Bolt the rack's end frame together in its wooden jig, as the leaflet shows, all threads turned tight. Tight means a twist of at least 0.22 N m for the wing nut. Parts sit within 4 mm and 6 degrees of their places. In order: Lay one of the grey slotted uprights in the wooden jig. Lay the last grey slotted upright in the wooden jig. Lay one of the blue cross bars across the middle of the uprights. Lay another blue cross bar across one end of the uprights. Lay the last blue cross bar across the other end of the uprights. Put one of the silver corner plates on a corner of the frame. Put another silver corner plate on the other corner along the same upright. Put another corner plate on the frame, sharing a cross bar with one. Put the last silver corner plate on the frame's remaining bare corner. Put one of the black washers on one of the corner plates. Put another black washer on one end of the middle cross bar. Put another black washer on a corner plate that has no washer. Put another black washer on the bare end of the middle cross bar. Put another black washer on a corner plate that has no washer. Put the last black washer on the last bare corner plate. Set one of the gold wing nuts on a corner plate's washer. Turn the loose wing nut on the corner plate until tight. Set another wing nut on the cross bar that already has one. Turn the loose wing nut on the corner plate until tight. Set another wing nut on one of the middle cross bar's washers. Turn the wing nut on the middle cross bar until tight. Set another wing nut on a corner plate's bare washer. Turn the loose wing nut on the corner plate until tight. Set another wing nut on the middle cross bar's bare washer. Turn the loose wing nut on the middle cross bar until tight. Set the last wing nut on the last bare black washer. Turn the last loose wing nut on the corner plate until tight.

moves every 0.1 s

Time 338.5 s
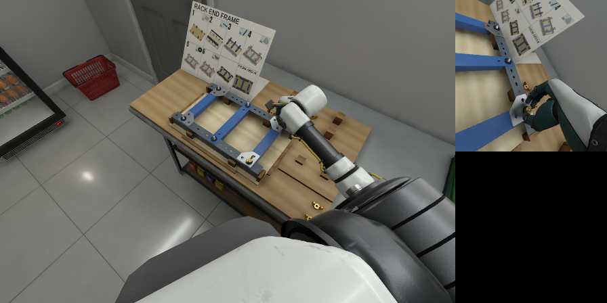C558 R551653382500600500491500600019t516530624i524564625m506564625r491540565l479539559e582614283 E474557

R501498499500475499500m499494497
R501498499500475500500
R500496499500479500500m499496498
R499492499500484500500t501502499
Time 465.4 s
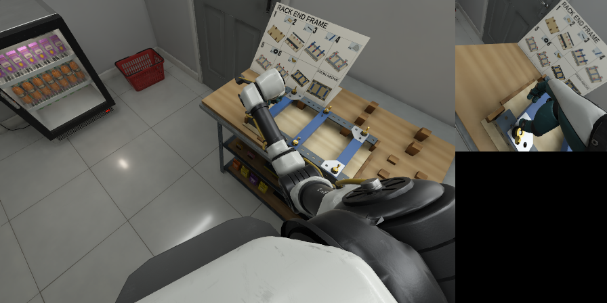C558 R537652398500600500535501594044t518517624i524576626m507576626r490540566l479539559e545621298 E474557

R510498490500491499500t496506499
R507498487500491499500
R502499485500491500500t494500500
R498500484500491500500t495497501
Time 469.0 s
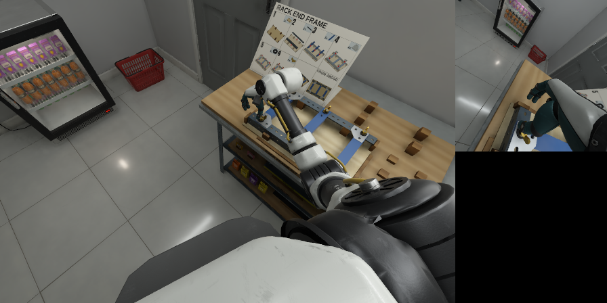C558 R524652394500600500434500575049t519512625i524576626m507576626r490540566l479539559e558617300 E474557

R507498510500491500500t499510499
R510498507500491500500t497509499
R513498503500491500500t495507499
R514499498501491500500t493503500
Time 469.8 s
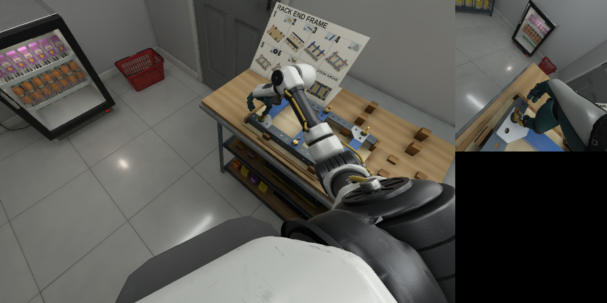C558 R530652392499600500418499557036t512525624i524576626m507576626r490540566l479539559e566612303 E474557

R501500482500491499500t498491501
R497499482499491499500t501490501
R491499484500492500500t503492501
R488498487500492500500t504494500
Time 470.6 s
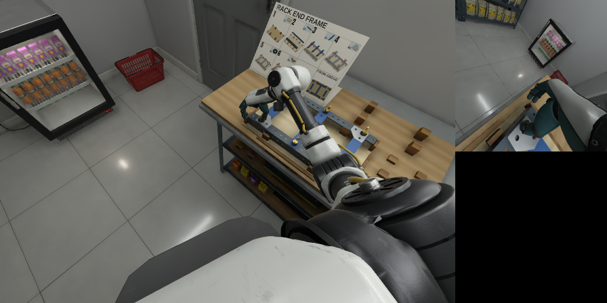C558 R524652385500600500407500536051t513510624i524576626m507576626r490540566l479539559e564613302 E474557

R489498508500493500500t505506500
R492498510500493500500t503508500
R497498512500493500500t501510500
R500498512500494500500t498510500
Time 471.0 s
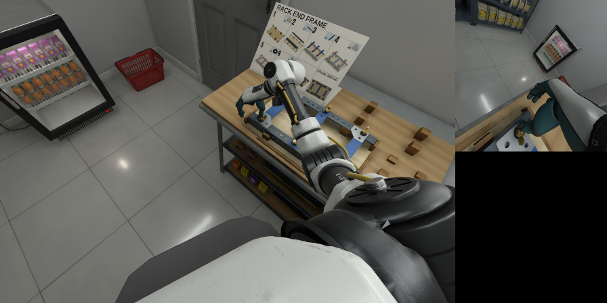C558 R521652390500600500403500526047t521514625i524576626m507576626r490540566l479539559e558611307 E474557

R505498511500495500500t496510499
R509497509501496500500t494507499
R514498506501497500500t493503499
R516498502501497500500t493499500
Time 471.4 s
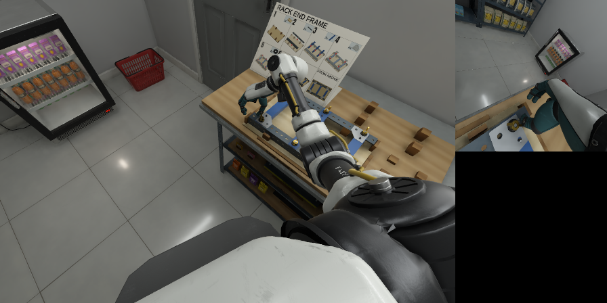C558 R525652392500600500402500521036t518525623i524576626m507576626r490540566l479539559e557608311 E474557

R515499497t494497500
R512499493t495494501
R509499493500500499500t497492501
Rt498491501
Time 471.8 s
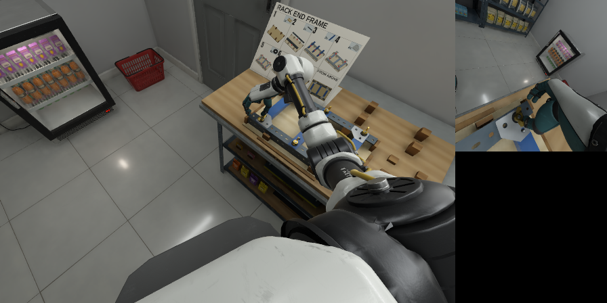C558 R528652391500600500402500520037t512524623i524576626m507576626r490540566l479539559e561608310 E474557

Rt500490501
Rt501491501
R501499498500500500500t502492501
Rt503494500
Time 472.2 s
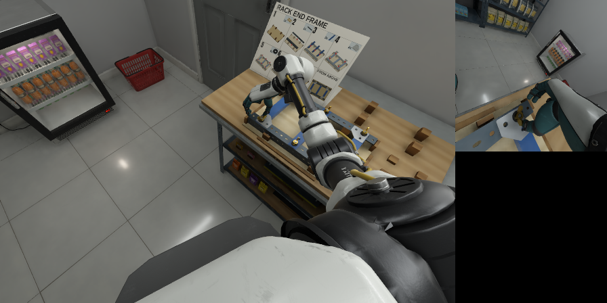C558 R528652391500600500402500519045t511516624i524576626m507576626r490540566l479539559e561608310 E474557

R501498498t504495500
Rt504496500
Rt504498500
Rt504499500
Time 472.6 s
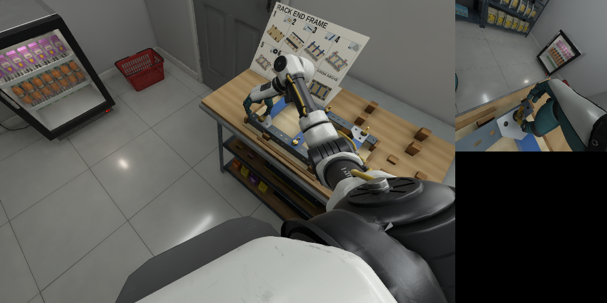C558 R529652391500600500402500519046t514515624i524576626m507576626r490540566l479539559e561608310 E474557

R500498498
R501498496
R502498494t503500501
R502499492
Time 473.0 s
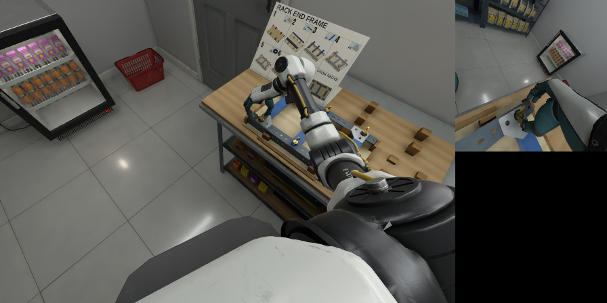C558 R529652390500600500402500519046t515515624i524576626m507576626r490540566l479539559e562608309 E474557

R501499492t503500501
R500498492t503500500
R499498492
R498498492
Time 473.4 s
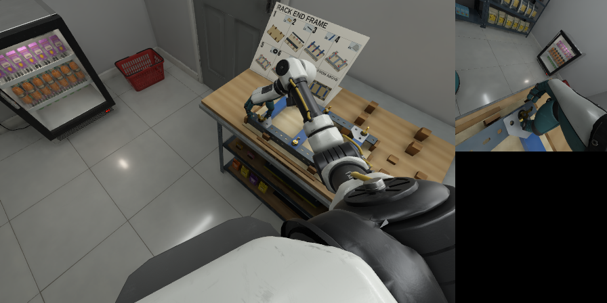C558 R529652387500600500402500519044t514517625i524576626m507576626r490540566l479539559e564609307 E474557

R497498492
R496498492t504500500
R495498493
R493498494
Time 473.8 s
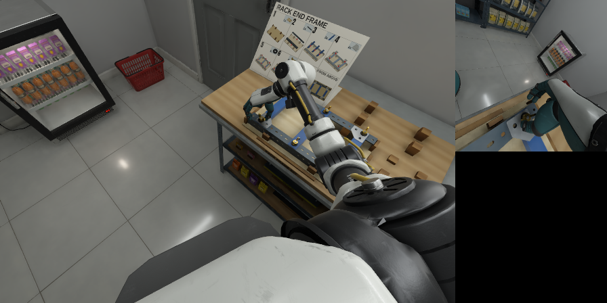C558 R529652385500600500402500519046t514515625i524576626m507576626r490540566l479539559e565610305 E474557

R493498494t505502500
R492498495t506504500
R501498499
R502498499t506506500
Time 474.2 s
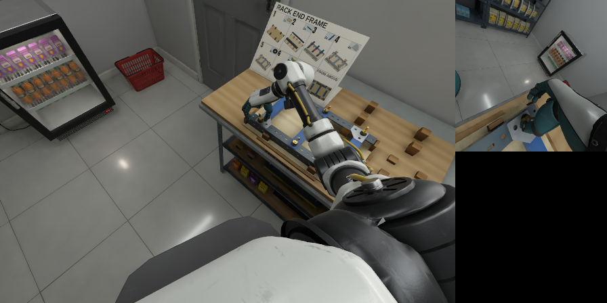C558 R528652385500600500402500519046t516515625i524576626m507576626r490540566l479539559e565610305 E474557

Rt506506499
Rt503504499
Rt503505499
hold
R499498498t502503500i500502500m500502500
R499498499500499500500t502502500
R500498500
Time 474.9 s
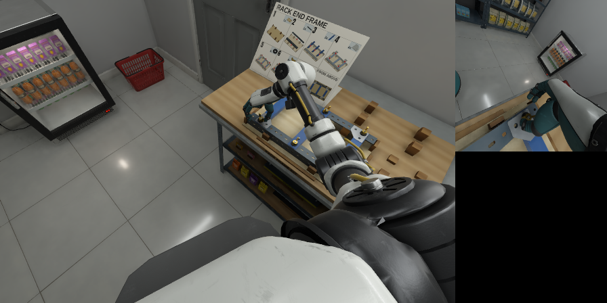C558 R528653385500600500402500519046t517517624i524577626m507578626r490540566l479539559e566610305 E474557

R501498501500498500500t501502500
R502498502t501501500
R501498501500499500500t500501500
Rt498499500
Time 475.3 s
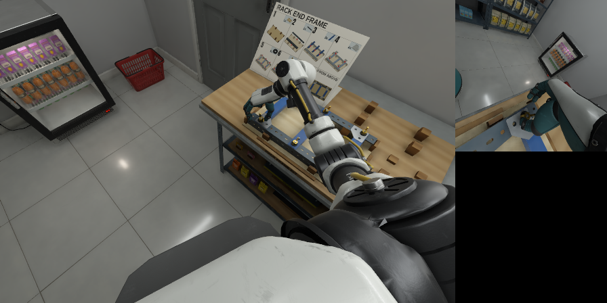C558 R529652386500600500401500517045t518518624i524578626m507578626r490540566l479539559e565609306 E474557

Rt498498500
Rt498498500
R500498499t499503500i500496500m500496500
R501498499t499512500i500488500m500487500
R503498499i500488500
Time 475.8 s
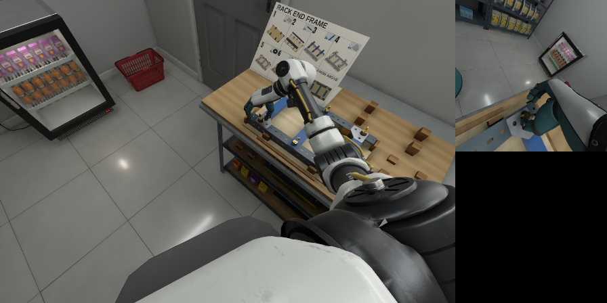C558 R529653386500600500401500517037t515521624i524573626m507573626r490540566l479539559e565609307 E474557

R504498498t500510500
R503498498t500499500
R503498498t501506498i499497499m500497498r500500499l500500499
R503498498t502520494i499488497m499488496r500500497l500500498
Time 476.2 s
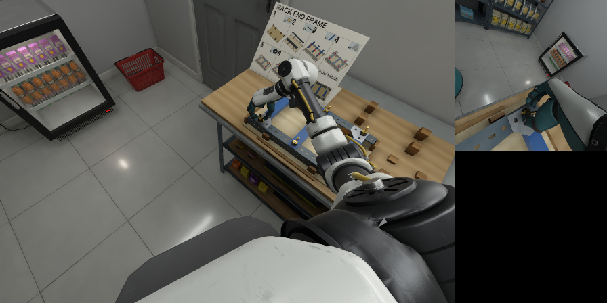C558 R531652386500600500401500517023t515527624i523565625m507565625r490540566l479539559e566609306 E474557

R503498499t503532487i498483494m499483493l500500497
R502498499t504530487i498485494m499486494r500500497
R501498499t503522491i499493498m499489496r500500497l501501498
Rt502502500i500501501m500494498r500500497l501501498
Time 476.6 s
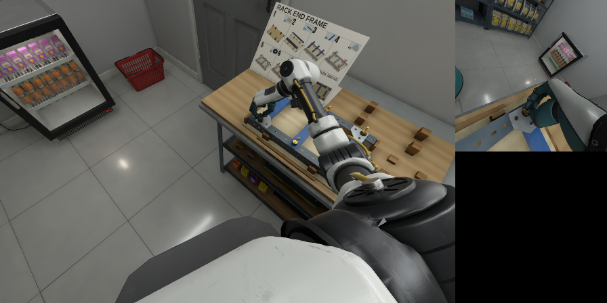C558 R532653385500600500401500516000t515550617i522552621m505556623r490540562l479540556e567608306 E474557

R503498498t500481508i502511504m501507503r500501503l500500502
Rr500500505l500500503
Rt501484505m501507502
Rt502487503m500502500l500500502
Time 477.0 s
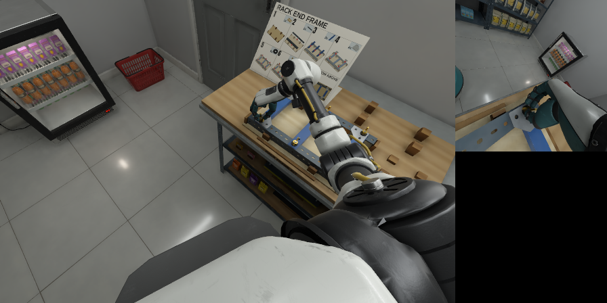C558 R533652385500600500401500517010t514537623i524561625m506562625r490540565l479540558e568608306 E474557

Rt501496501
Rt500499500l500499501
R499498499500502500500t500501500m500499500
R498498500500507500500
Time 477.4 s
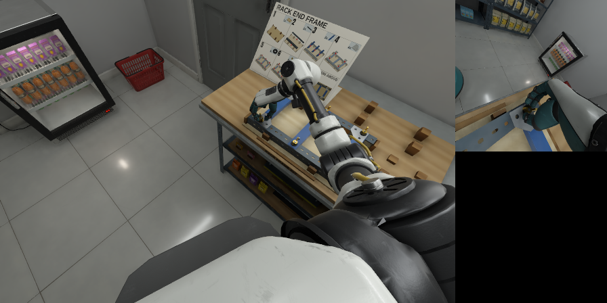C558 R533653385500600500402500517018t515530625i524562625m506563625r490540566l479539559e568608306 E474557

R499498500501512500500t500501500
R499498499501517500500
R499498499500521500500
R498498499500522500500
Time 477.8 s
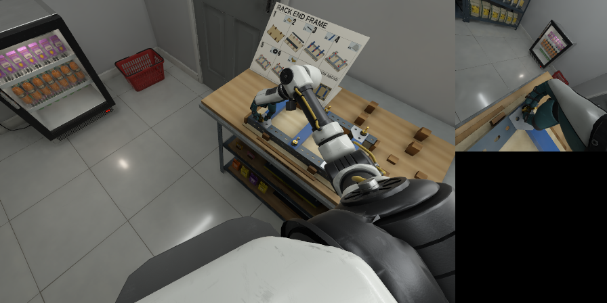C558 R532652386500600500407500538017t515531625i524562625m507563625r490540566l479539560e571610301 E474557

R498498499500522500500
R499499499500521500500
R499499500500521500500
R499499500501522499500
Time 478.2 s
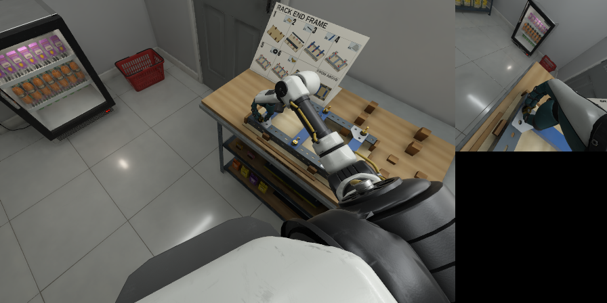C558 R532652386499600499422500563018t514530625i524562625m507564626r490540566l479539560e573613296 E474557

R499499500501522499500
R499499500500522500500m499497499
R500499501500522500500
R500499501500522500500t503502499
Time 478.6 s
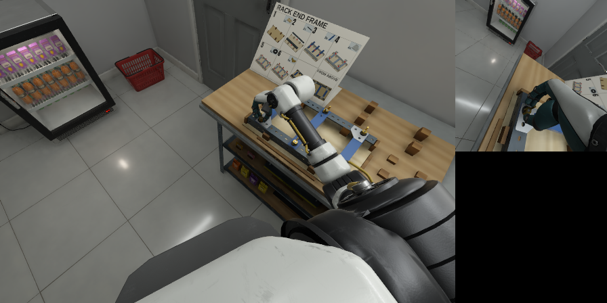C558 R532652386499600500444500583019t513529625i524562625m507565626r490540566l479539560e570617292 E474557

R500499500500521499500m499496498
R500499500500520499500t504503499
R500499500500517499500m498495498
R500498500500512500500t505504500
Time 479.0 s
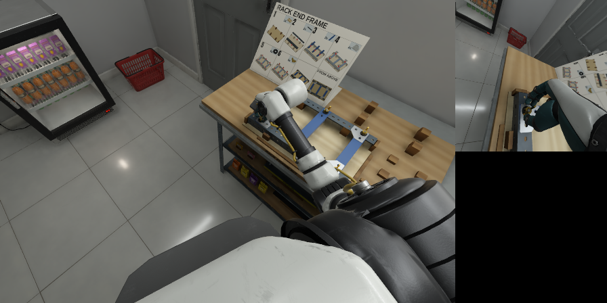C558 R532652386500600500468500595019t513529624i524562625m507565626r490540566l479539560e564621289 E474557

R500498499500508500500
R500498499500506499500m499494498
R500499499500506499500t506505499
R500499499500506499500t507505499
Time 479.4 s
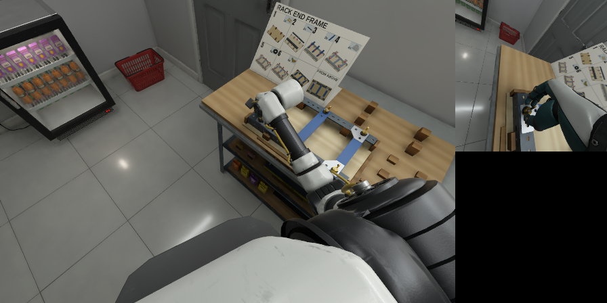C558 R532652387500600500477500597019t512529625i524562625m506564626r490540566l479539560e562622289 E474557

R501498499500506500500t507506499m499493498
R501498499500507500500t508506499
R501499499500507500500
R500499499500507499500t508506499m499492497
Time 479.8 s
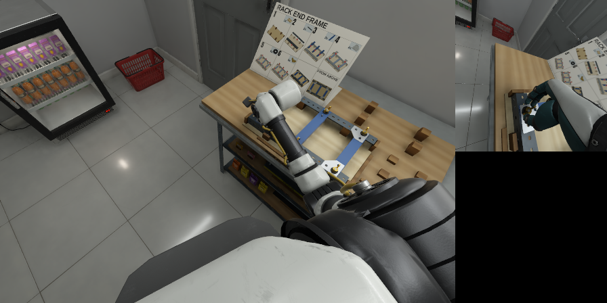C558 R532652387499600500485500599019t513529625i524562625m506564626r490540566l479539560e560623288 E474557

R500499499500506499500t508507499
R499498499500499500500
Rm499491497
Rt509508498
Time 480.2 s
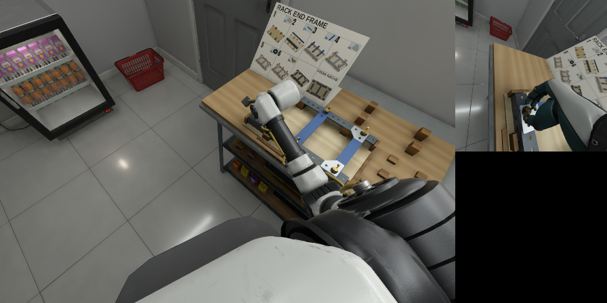C558 R532652387500600500486500599019t514529625i524562625m506564626r490540566l479539560e559623288 E474557

Rt509508498m499491496
hold
R500498498500498500500t509502498i500507500m499498497
R500499498500490500500t510488499i500519500m499512498
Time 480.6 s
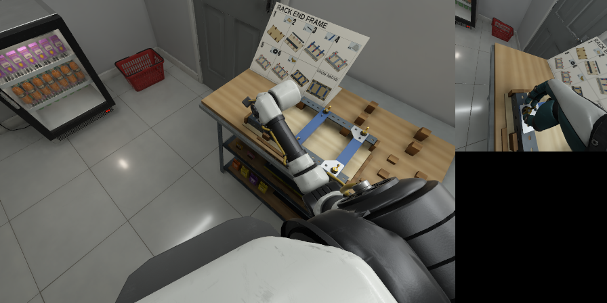C558 R532652386499600500483500599022t515529624i524567625m506565625r490540566l479539560e559623288 E474557

R501499498500482500500t510471499i500529500m498526498
R500498498500477500500t508456498i500534499m498540499
R500498498500477500500t496468498i499525498m500532500
R500496499501480500500t492486498m502517500
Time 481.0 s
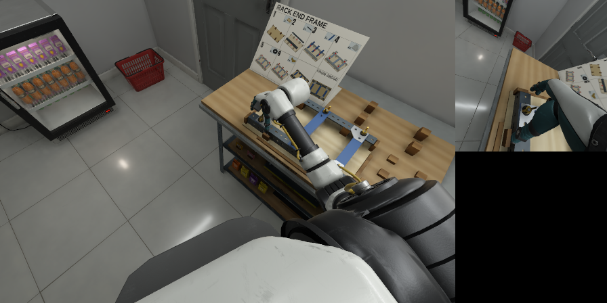C558 R532653386500600500455500589096t521487623i524604625m505606624r490540566l479539560e567619290 E474557

R500493499500485500500t492499500m502504501
R499488499500490500500
R499483499500493500500
R499480498
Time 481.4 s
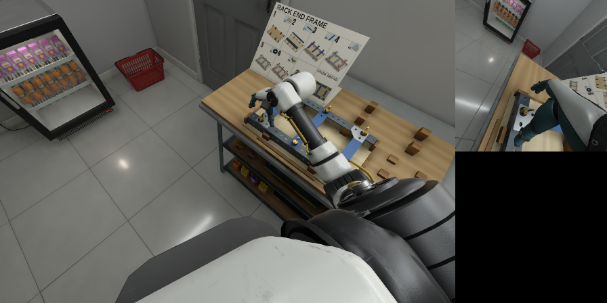C558 R532648386500600500443500582096t515487623i523606624m506607625r490540566l479539560e571616292 E474557

R500476495500501500500
R500466484500507500500
R502456472500513500500
R502452460500519500500
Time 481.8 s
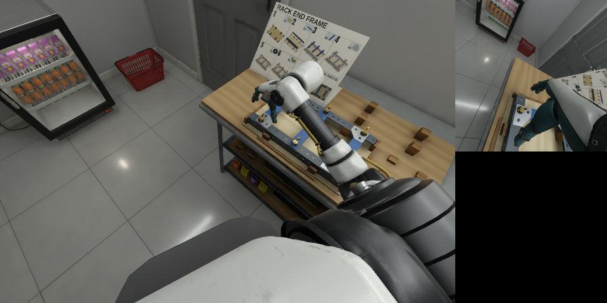C558 R533635379500600500453500588096t515487623i523606624m506607625r490540566l479539560e578613291 E474557

R503456452500524500500
R502468449499526500500
R502482452499524500500
R501493463499518500500
